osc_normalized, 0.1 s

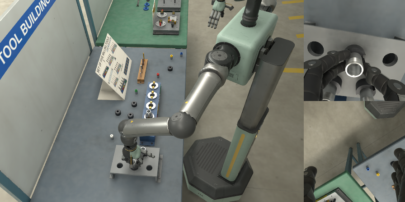R 372 -427 364, 0 0 -100, 0 100 0, 126, tips 0 -75 145, 23 74 147, 0 74 147, -23 74 147. L 277 639 122, 1 0 -100, 82 57 1, 21, tips 0 19 146, 23 -15 146, 0 -19 148, -23 -103 129. Base. Camera -229 1071 1346, 42 -51 -75, -81 -59 -5

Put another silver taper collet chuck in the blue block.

[0.000, 0.000, 0.000, 0.000, 0.000, 0.000, -1.00, 0.000, 0.000, 0.000, 0.000, 0.000, 0.000, 0.000, 0.000, 0.000, 0.000, 0.000, 0.000, 0.000, 0.000, 0.000, 0.000, 0.000, 0.000, 0.92, 0.000, -0.073, -0.034, 0.000, 0.057, -0.018, 0.000, 0.065, -0.026, 0.000, 0.025, 0.019, 0.000, 0.000, 0.000]
